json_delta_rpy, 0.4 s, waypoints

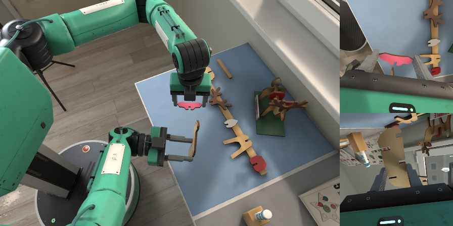R 574 128 133, 98 17 -12, -16 98 8, 45. L 543 268 171, 1 -2 -100, 98 19 0, 79. Base. Camera 612 -102 798, -17 45 -88, 96 26 -6

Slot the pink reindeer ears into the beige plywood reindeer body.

{"right": {"position": {"x": -4.4, "y": 3.7, "z": -2.3}, "rotation": {"roll": -3.1, "pitch": -7.9, "yaw": 4.5}, "grip": 0.32}, "left": {"position": {"x": 9.3, "y": -26.5, "z": 6.4}, "rotation": {"roll": -0.1, "pitch": -0.5, "yaw": 4.0}, "grip": 0.63}, "base": {"forward": 0.1, "left": 0.2, "turn_left": 0.0}}
